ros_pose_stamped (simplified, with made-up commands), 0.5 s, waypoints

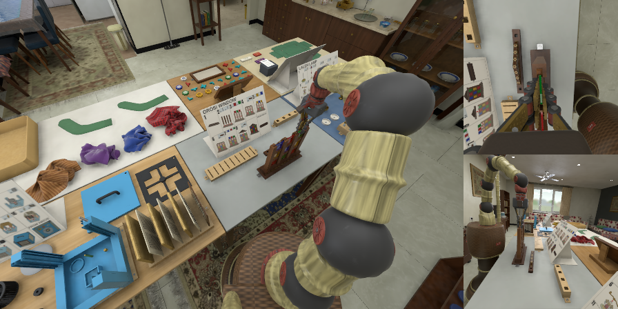R 611 -147 243, 1 -1 -100, -83 -56 0, 3. Base. Camera 7 190 878, 58 1 -82, 1 -100 0
pose: {position: {x: 0.6113, y: -0.1470, z: 0.2426}, orientation: {x: 0.883, y: -0.469, z: 0.005, w: 0.001}}
gripper: {position: 0.0028}
base: {forward: 0.0000, left: 0.0000, turn_left: 0.000}

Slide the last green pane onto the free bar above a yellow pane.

pose: {position: {x: 0.6113, y: -0.1464, z: 0.2401}, orientation: {x: 0.883, y: -0.469, z: 0.006, w: 0.001}}
gripper: {position: 0.0248}
base: {forward: 0.0000, left: 0.0001, turn_left: 0.000}
